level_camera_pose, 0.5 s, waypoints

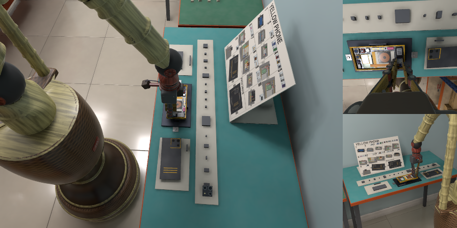R -29 780 466, -1 100 0, -6 0 -100, 17. Base. Camera 835, -3 86 50, 100 3 0
R493695367499600500494500400017 B500500500

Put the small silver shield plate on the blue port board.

R493695367498600500494500400032
